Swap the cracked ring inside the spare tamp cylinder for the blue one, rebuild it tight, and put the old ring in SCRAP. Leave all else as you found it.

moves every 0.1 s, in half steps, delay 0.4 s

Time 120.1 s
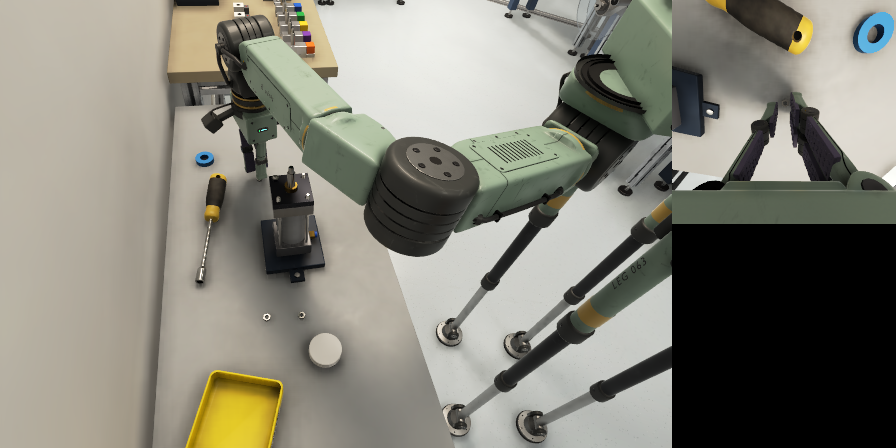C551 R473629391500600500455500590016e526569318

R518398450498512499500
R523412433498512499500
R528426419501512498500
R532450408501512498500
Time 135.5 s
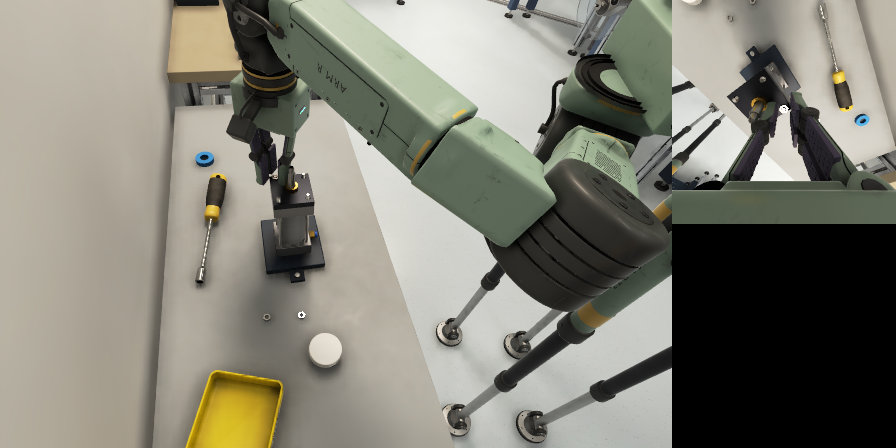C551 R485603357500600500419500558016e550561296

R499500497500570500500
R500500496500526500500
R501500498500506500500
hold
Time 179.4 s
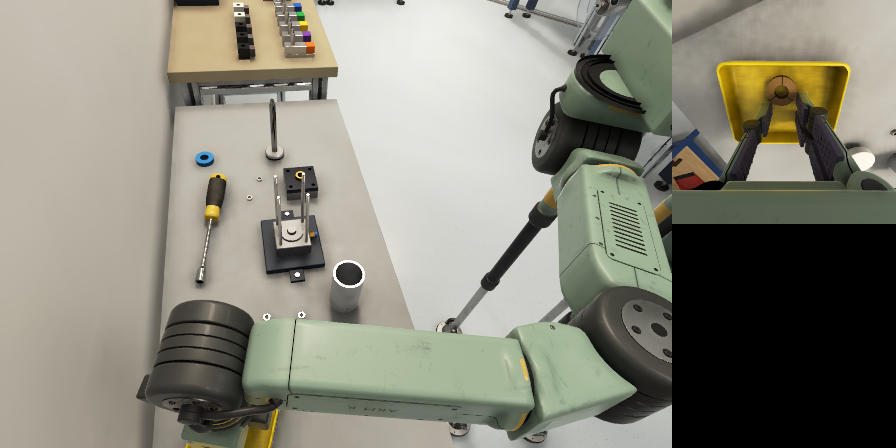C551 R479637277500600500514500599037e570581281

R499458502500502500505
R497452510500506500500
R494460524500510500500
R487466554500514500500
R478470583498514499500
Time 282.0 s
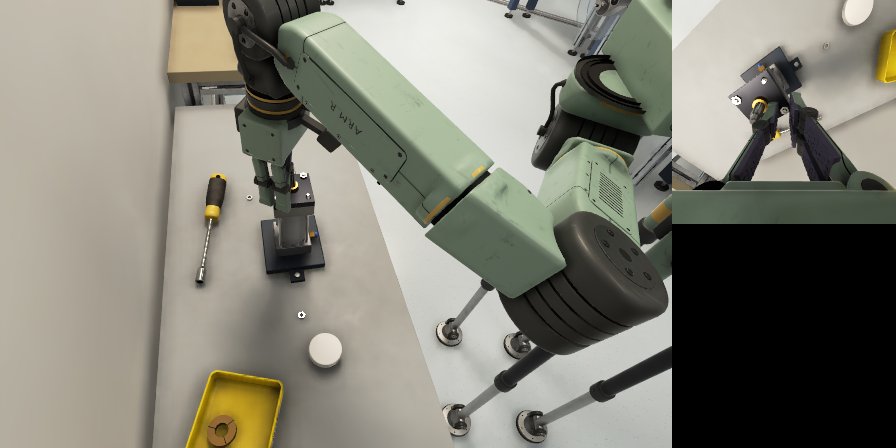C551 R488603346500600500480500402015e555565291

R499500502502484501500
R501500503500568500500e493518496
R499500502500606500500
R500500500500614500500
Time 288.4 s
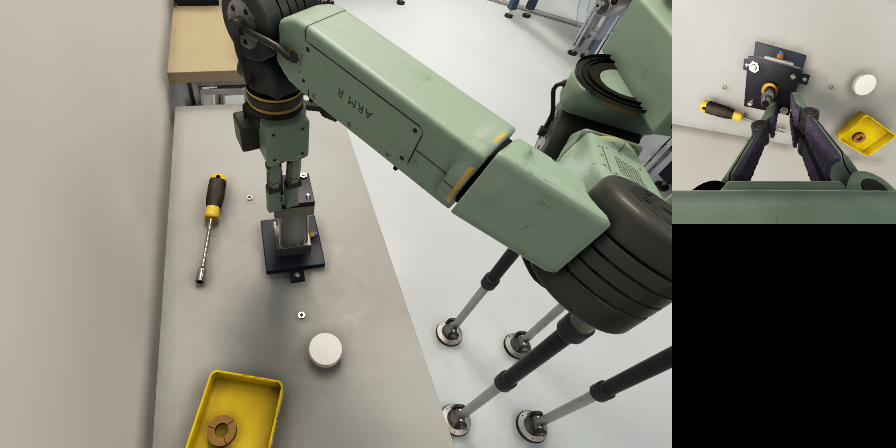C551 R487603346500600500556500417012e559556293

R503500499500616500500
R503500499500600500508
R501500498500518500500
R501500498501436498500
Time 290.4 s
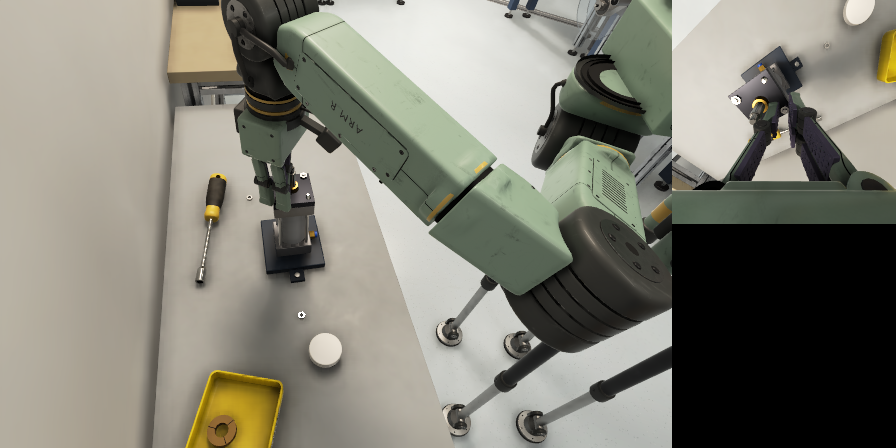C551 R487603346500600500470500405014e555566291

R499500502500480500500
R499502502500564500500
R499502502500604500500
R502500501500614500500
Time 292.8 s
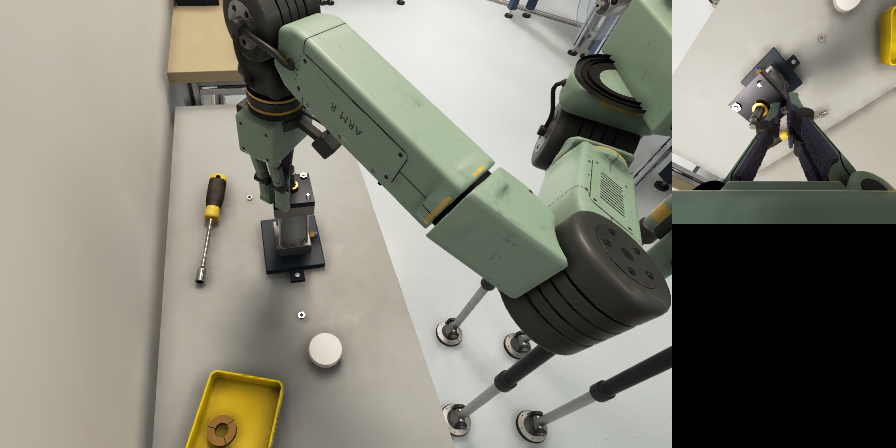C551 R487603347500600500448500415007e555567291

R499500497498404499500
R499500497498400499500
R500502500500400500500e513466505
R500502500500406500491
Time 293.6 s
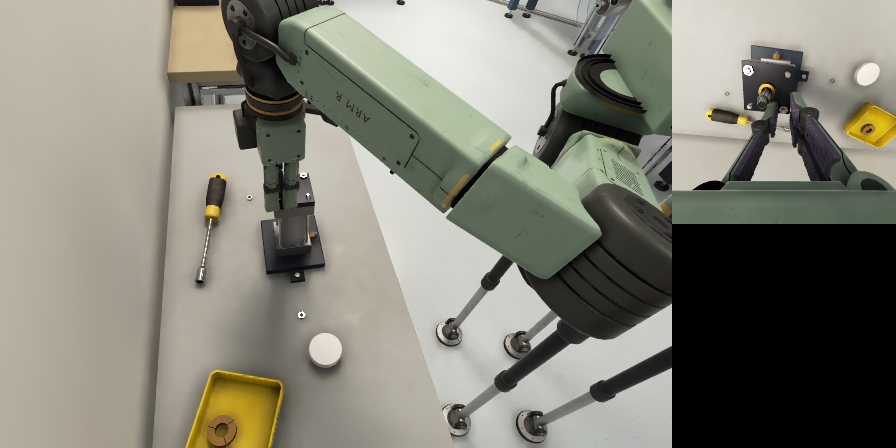C551 R487603346500600500538500407015e557560292

R500500500500552500500
R500500500500520500497
hold
hold
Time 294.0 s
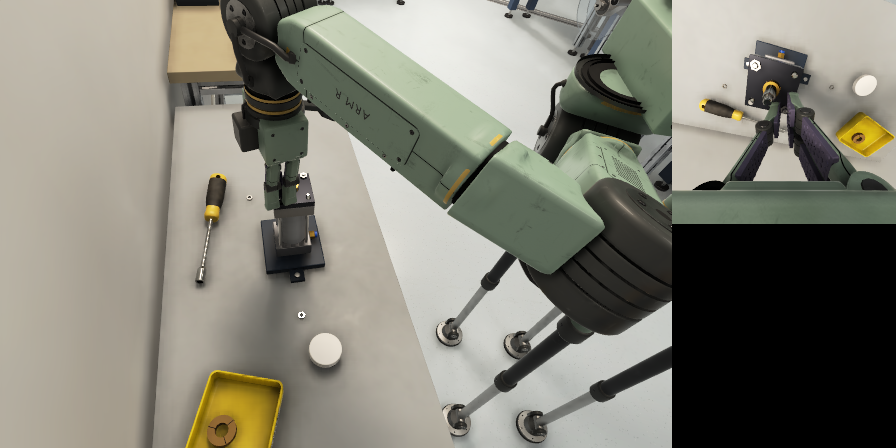C551 R487603347500600500528500404007e557560292

hold
hold
R500500500500500500509
hold
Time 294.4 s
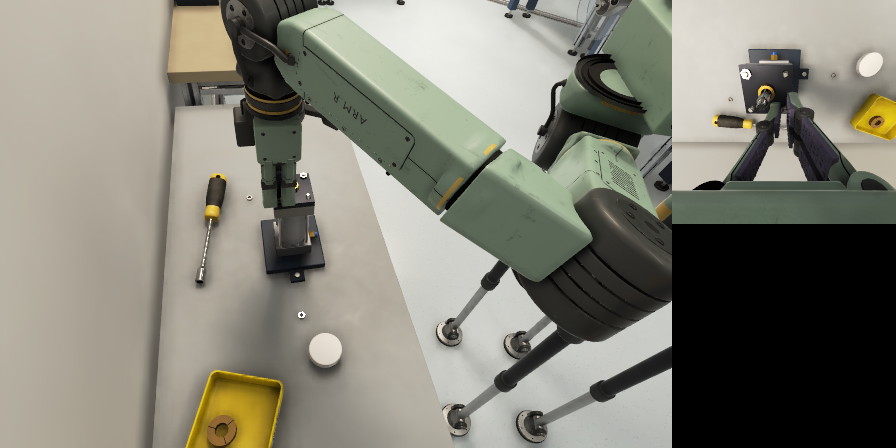C551 R487603347500600500520500402007e557561292

hold
R500500500
hold
hold
R500488500
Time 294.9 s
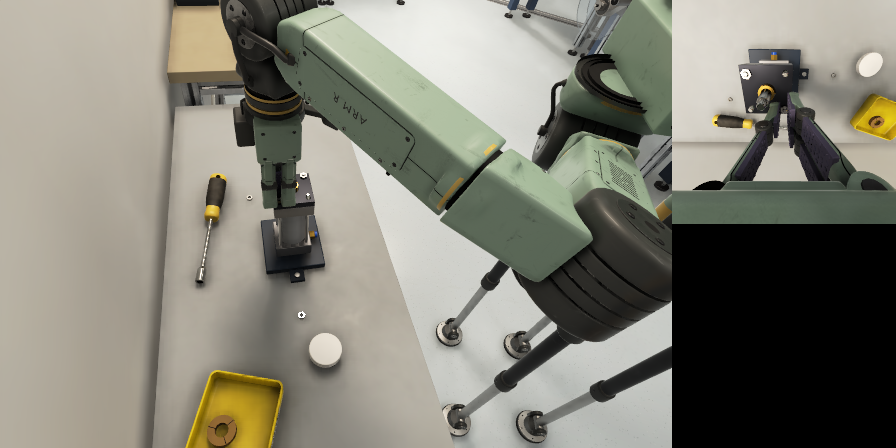C551 R487603347500600500520500402014e557561292

R500466500
R500448500
R500440500
R503446495500488500500
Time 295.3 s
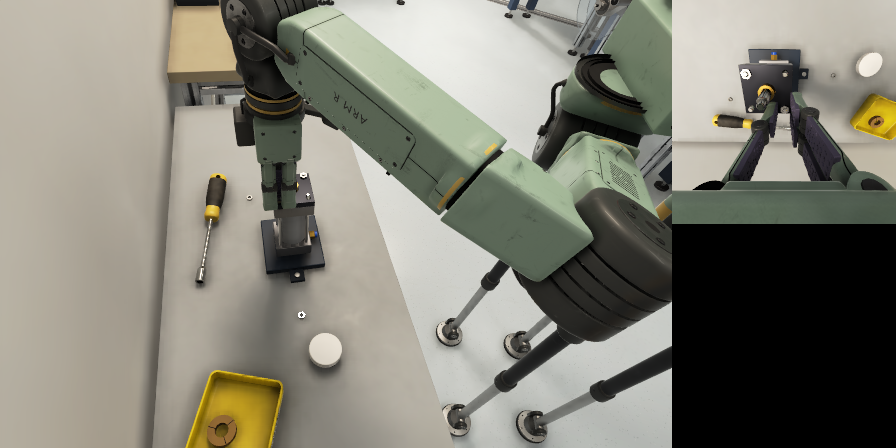C551 R487602347500600500520500402016e557560292

R505460482500470500500e520468504
R513482459500456500500
R522498434500452500500
R528516422500452500500
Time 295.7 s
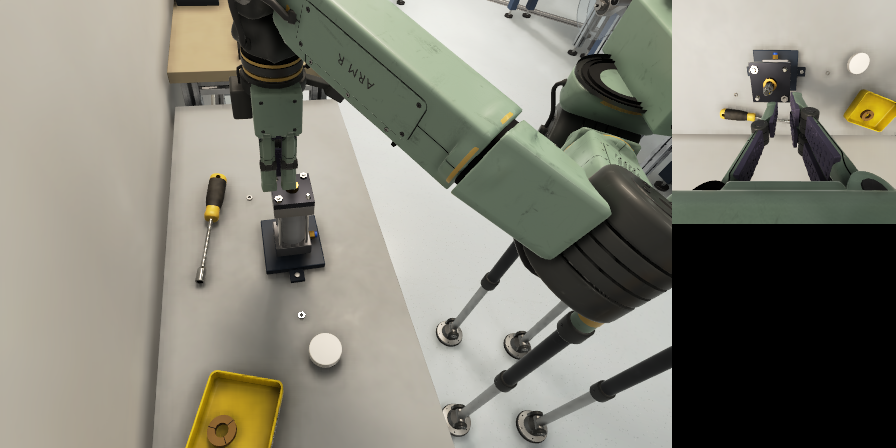C551 R487592347500600500521500402016e556556294

R529538420500450500500
R524560431501452498500
R520584442501452498500
R514602457500450500500
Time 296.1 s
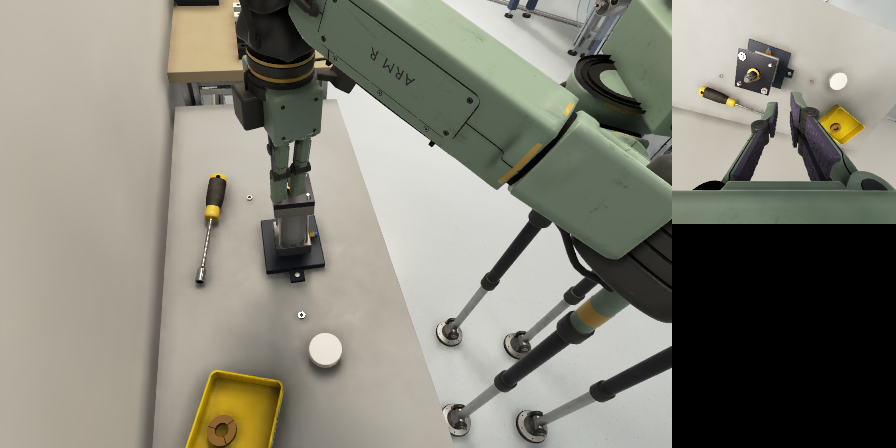C551 R492589333500600500555500417016e568552290

R510610473500450500500e526530482
R506610485500458500500
R503604495500472500500
R501584498499486502500
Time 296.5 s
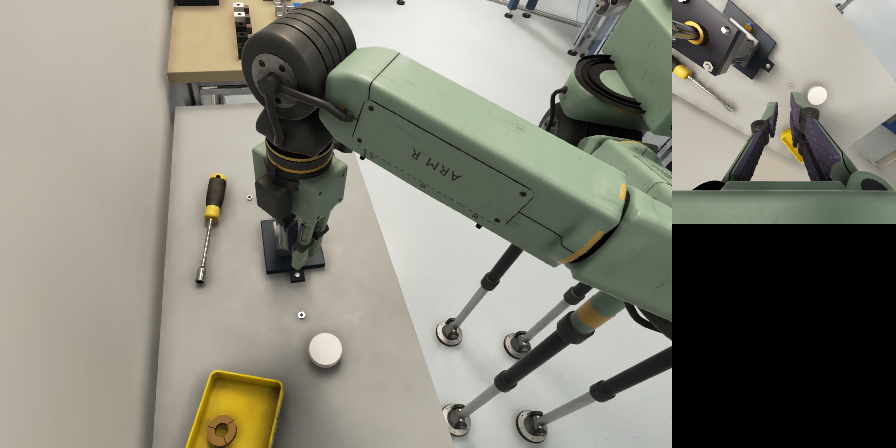C551 R496607321500600501582500443016e578559284

R500560500
R502534501500500500500
R501512503
R500502500
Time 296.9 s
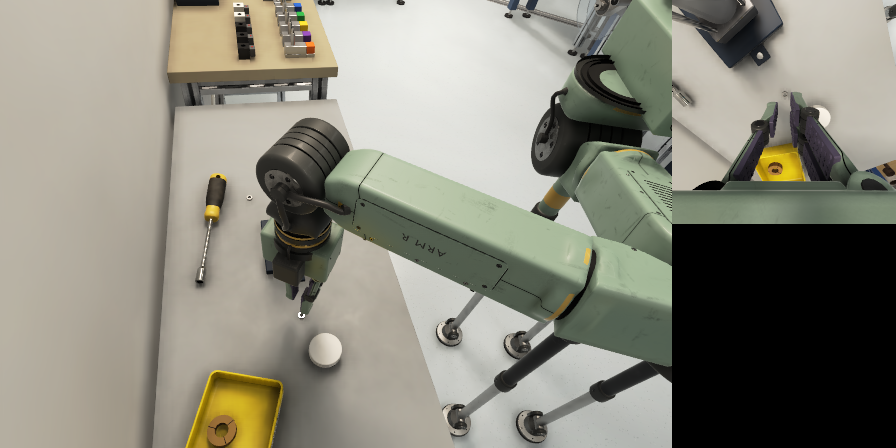C551 R497627319501600501592500462016e579565282

hold
hold
R500514500
R500528500
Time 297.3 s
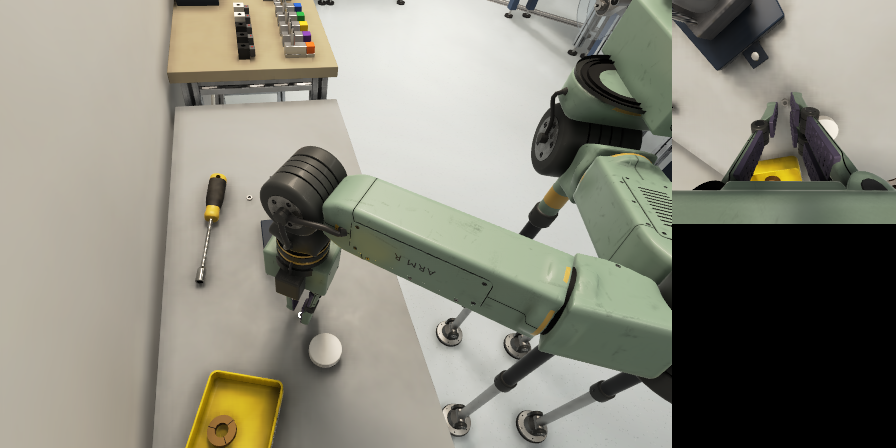C551 R497633319500600500593500463016e579568281

R500530500
R499524502
R499514502
hold
hold
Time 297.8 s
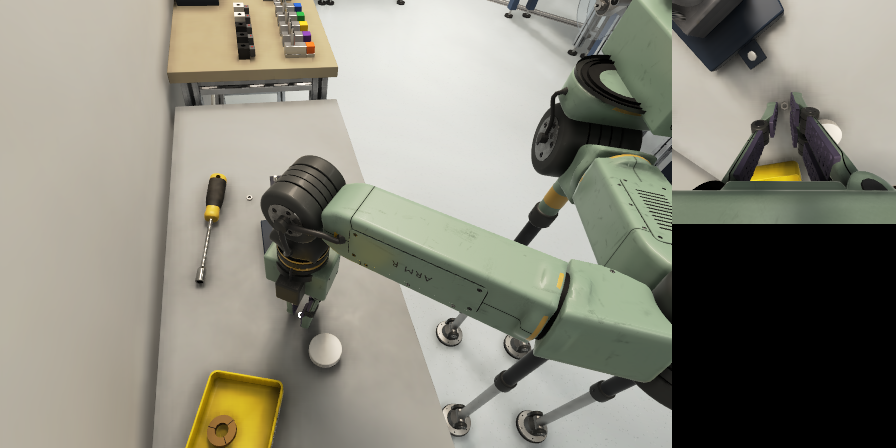C551 R497637319500600500593500463016e579570281

R501502498500500500491
hold
hold
R498500499
hold
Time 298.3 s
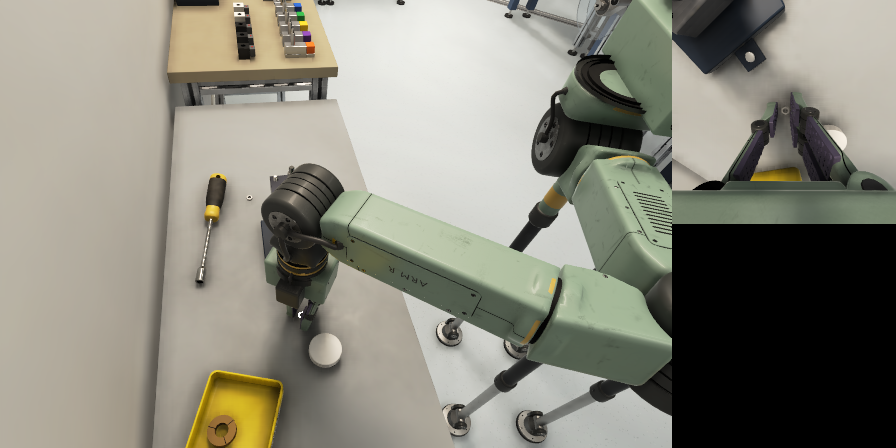C551 R497640319500600500593500463016e578571280

hold
R500500500500500500497
hold
hold
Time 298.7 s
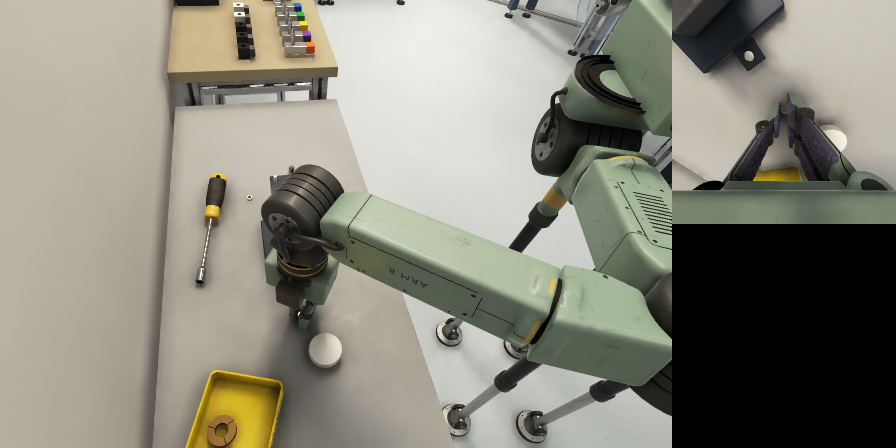C551 R497640319500600500593500463007e578571280

hold
hold
R500474500
R500446500
R500418500500498500500
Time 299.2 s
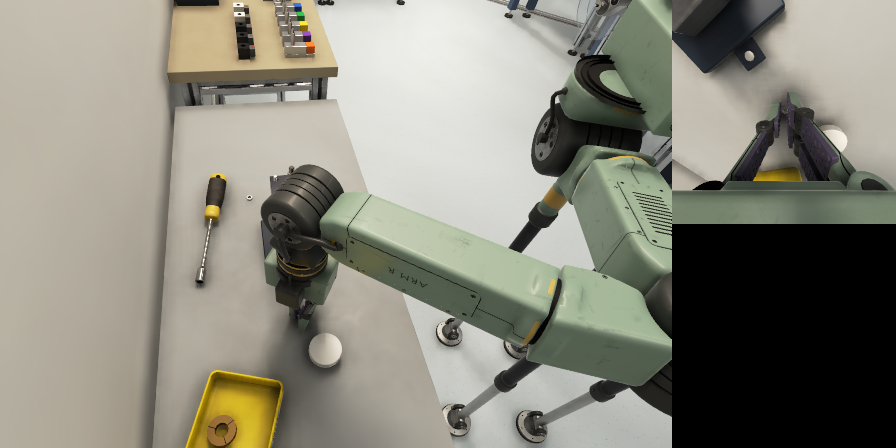C551 R497640319500600500593500463007e578571280

R500398500500496500500
R500386504500488500500
R500380513500480500500
R500386530500476500500e489446524
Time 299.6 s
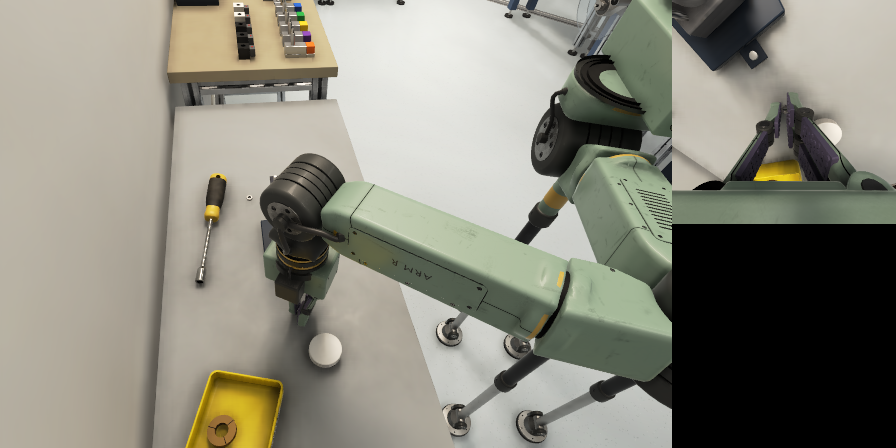C551 R497634319500600500593500463006e579569281

R500390543501474498500e477464522
R502410560501474498500e461484518
R501436573501476498500e456490517
R502462585500476500500e455484524
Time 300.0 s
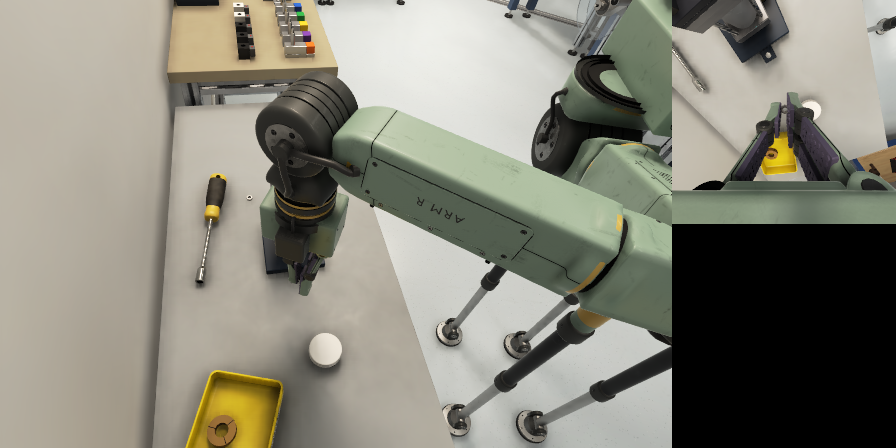C551 R497610320500600500596500471006e580557284

R502482590500474500500e449498523
R500502571500474500500e457506516
R501518544501478498500
R502538522501486498500
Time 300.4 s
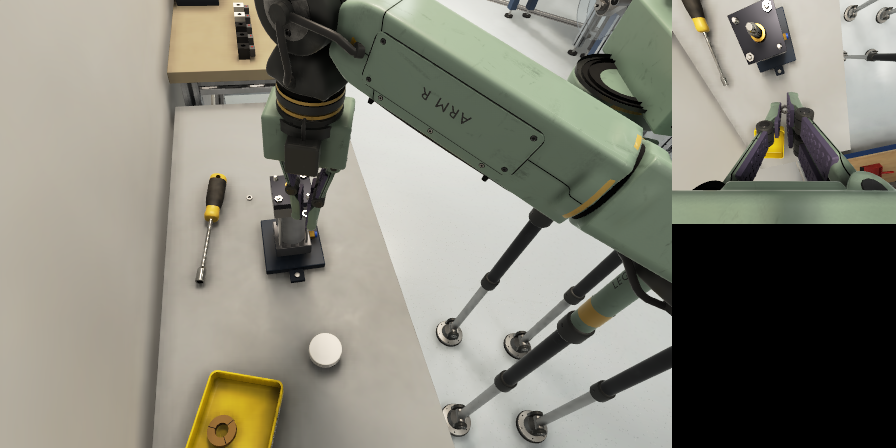C551 R497589335500600500600500492006e571550290

R499550506
R498550499
R500536500
R502520501
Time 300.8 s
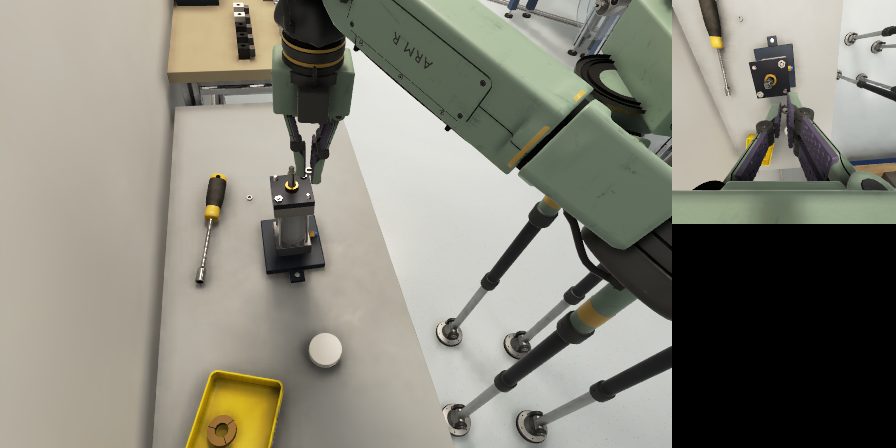C551 R498590348500600500600500509006e565551292

hold
hold
hold
R498504499
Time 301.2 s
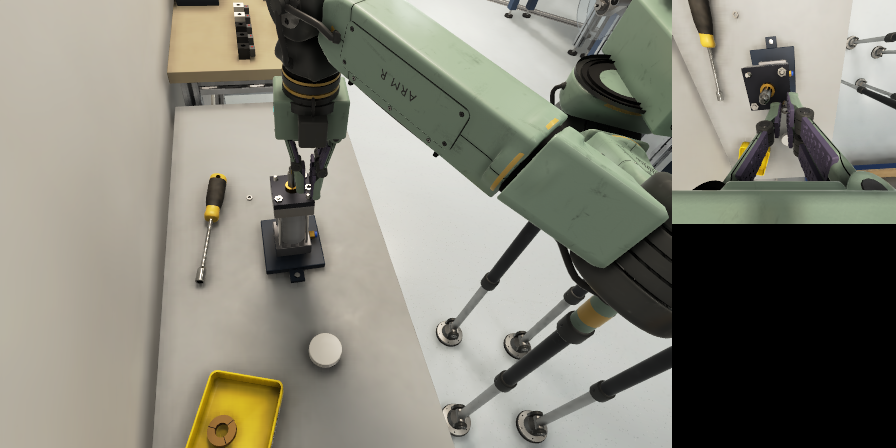C551 R498600349500600500599500510006e565555290

R498508499500492500500
R501510498500454500500
R501508498500420500500e508496498
R500504500500440500500e497510496
R500504500500476500500
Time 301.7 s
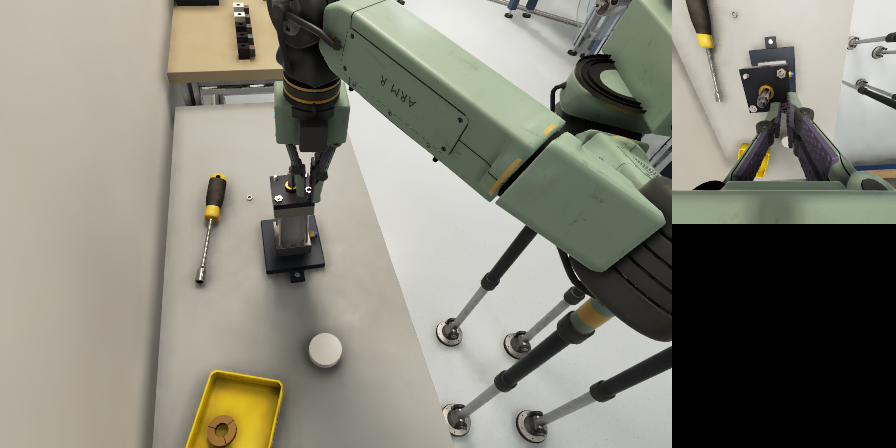C551 R497601348500600500599500511006e565555290

hold
hold
R500502500500550500500
R501502503500600500500
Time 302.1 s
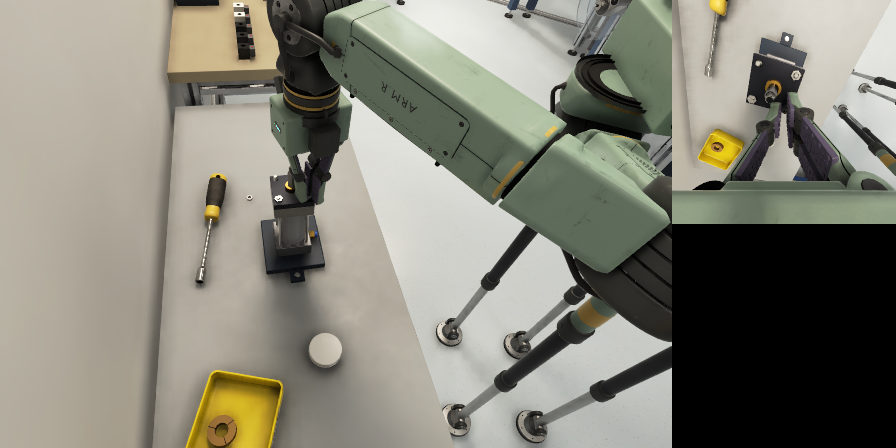C551 R497602348500600500587500549006e565555290

R501500503500616500500
R501500503500620500500e492514498
R501500503500620500500e498504499
R504500502500620500500e502496501
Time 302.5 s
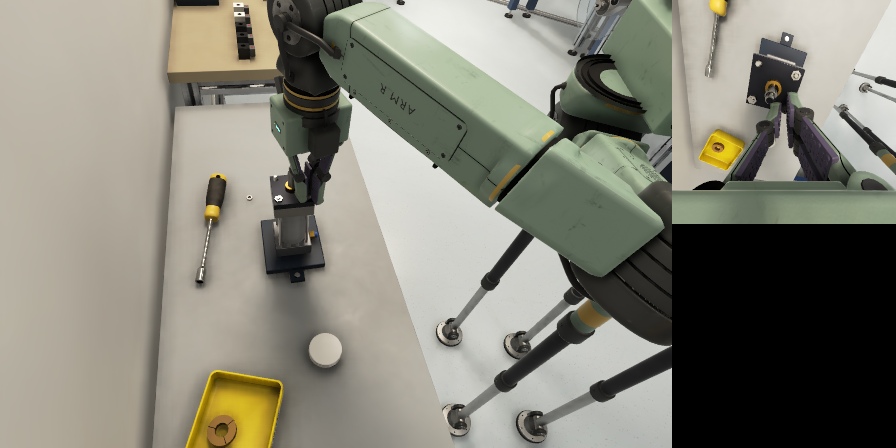C551 R497602348500600500596500527006e563560289

R504500502500618500500e502496501
R504500502500618500500e503498499
R504500500500618500500e501504498
R503500499500602500509e503498499
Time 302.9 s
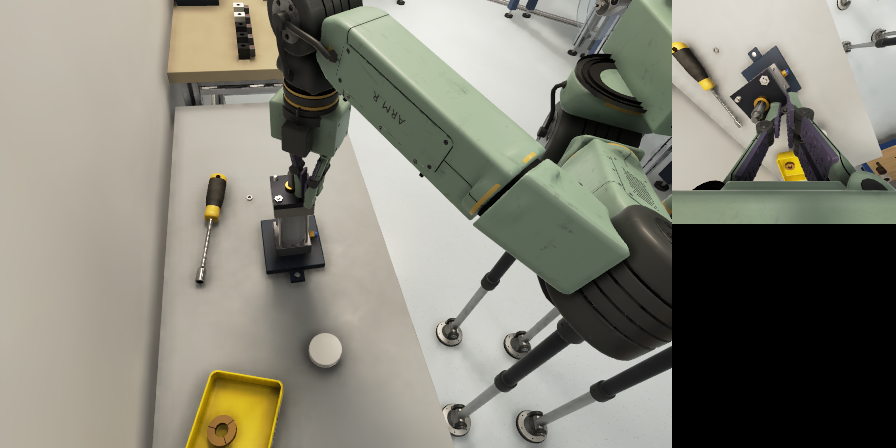C551 R497602349500600500587500452006e562562289

R503500499500518500500
R501500498500432500500
R501498498500390500500e521450511
R501498498501382498500e516464509
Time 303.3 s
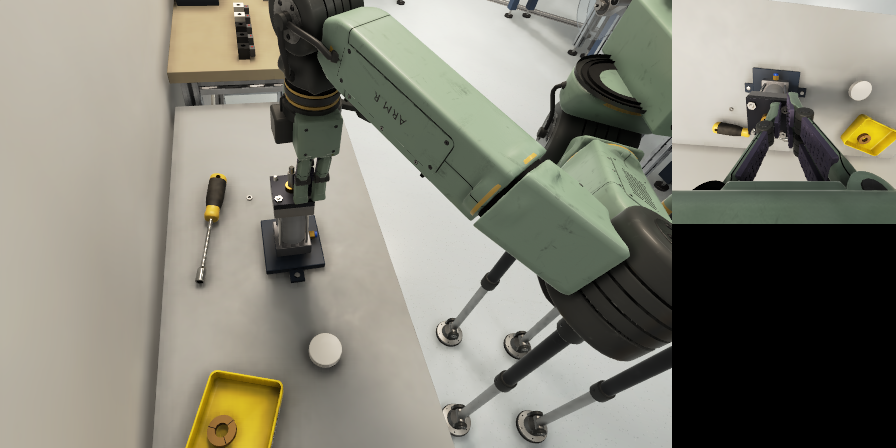C551 R498602349500600500507500400007e562562289

R500500500501382498500e506482506
R497500501500384500500e500500500
R498500499500382500500e502498501
R500500500500380500500e501502498
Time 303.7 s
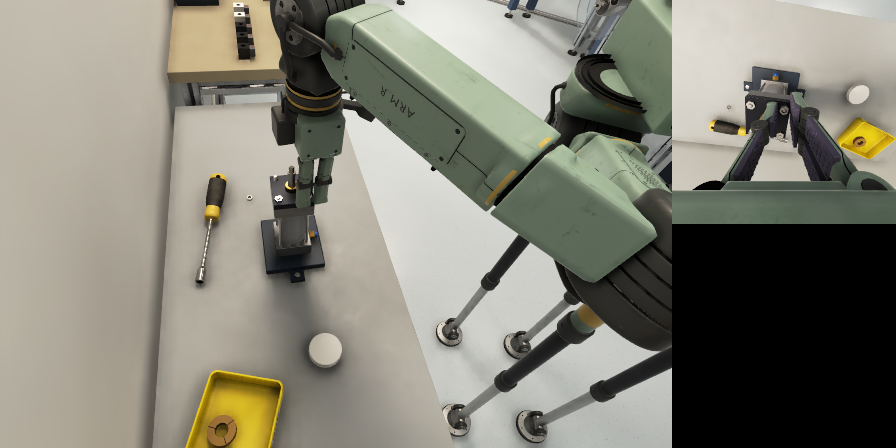C551 R498602348500600500553500415015e566554290

R498500499500380500500e498502499
R497500501500392500491e497500501
R497500501500428500500
R498500499500480500500
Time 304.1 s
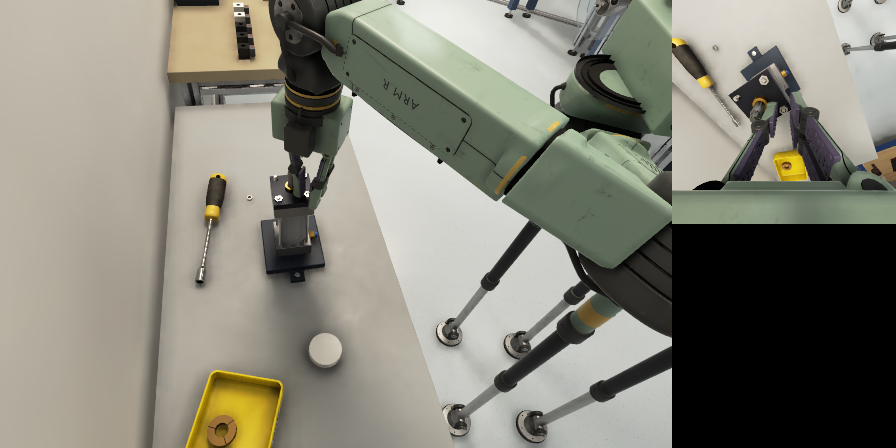C551 R498602349500600500599500487015e566554290

R498500499500544500500
R499500502500594500500
R501500503500614500500
R501500503502618501500e483540493
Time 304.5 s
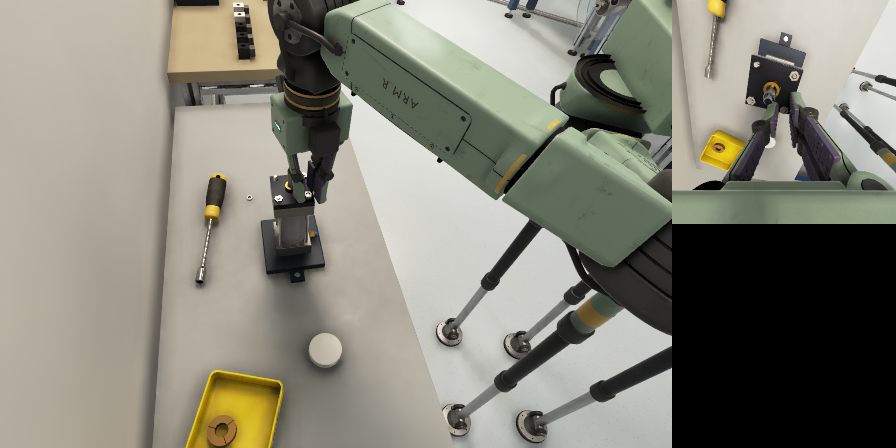C551 R498602349500600500588500548012e566553291

R501500503502620501500e495516497
R504500502500620500500e502496501
R504500502500618500500e500500500
R504500502500620500500e500500500
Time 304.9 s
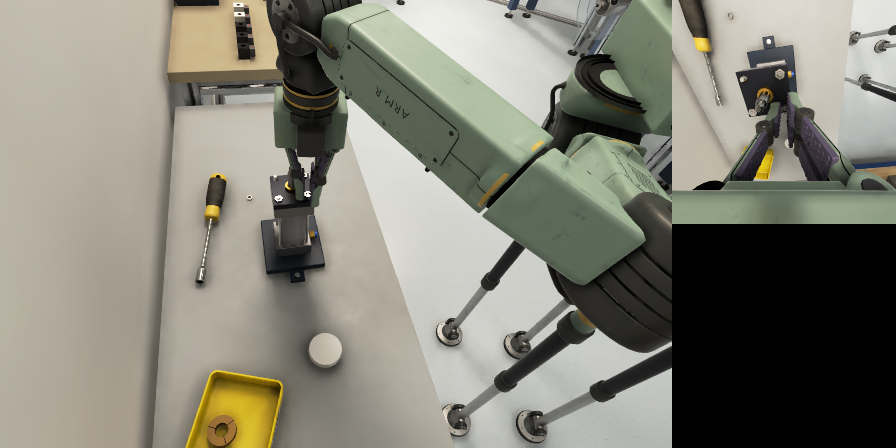C551 R497602348500600500600500494007e563560289

R504500500500620500500e498506499
R503500499500604500508e498506499
R503500499500522500500e508484502
R502500496500432500500
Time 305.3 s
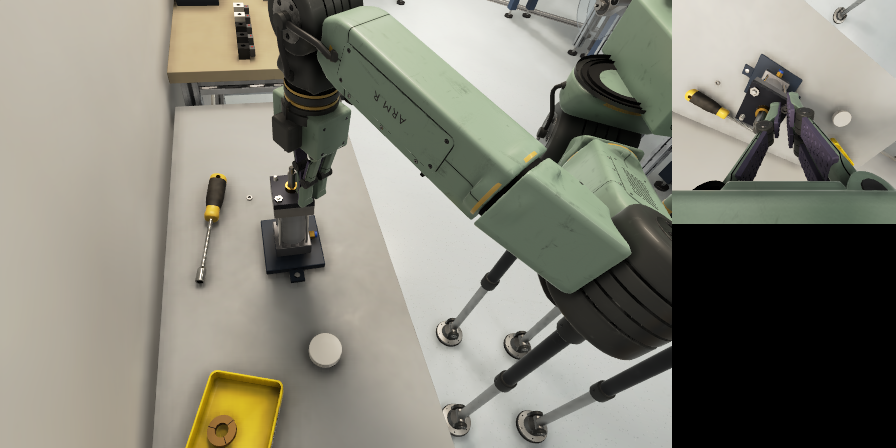C551 R498602349500600500549500413007e562562289

R501500498501390498500
R500500500501380498500
R500500500500380500500e510476507
R500498500500384500500e499498502
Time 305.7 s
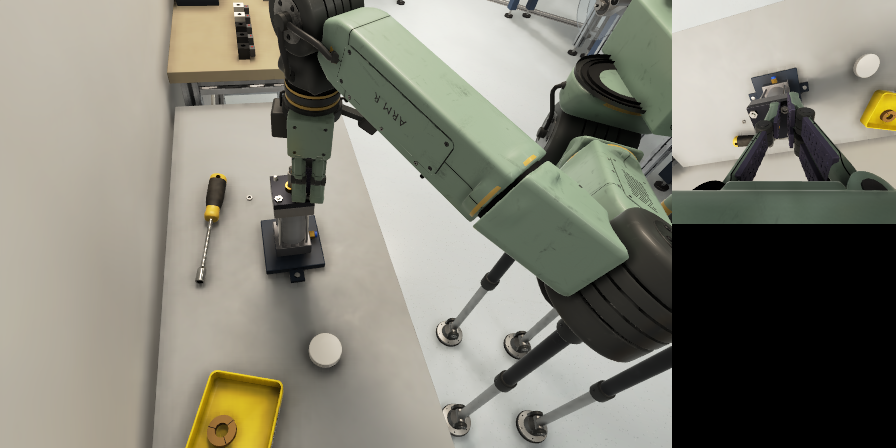C551 R498602349500600500511500401014e564559289

R500500500500382500500e502496501
R497500501500382500500e497502501
R499500502500384500500e496508498
R496500498500390500492e496506498
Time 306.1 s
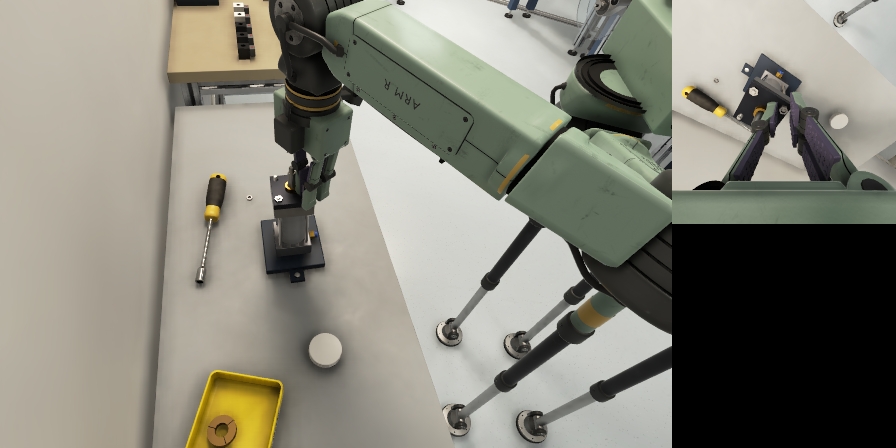C551 R498602349500600500577500437015e566553290

R498500499500430500500
R498500499500480500500
R500500500500542500500
R499500502500594500500
